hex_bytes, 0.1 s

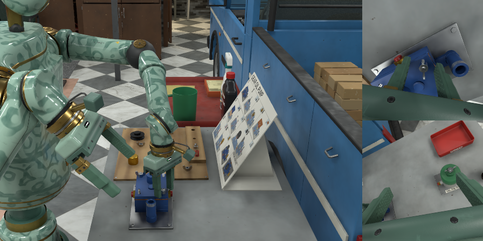R -109 418 718, 68 73 0, -12 12 -99, 110. L -42 695 1083, 3 100 0, -64 2 -77, 42. Base. Camera 763, 0 40 92, 100 -1 0

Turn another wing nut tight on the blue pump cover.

80080080080080080000080780380180E7E95319E2800800800
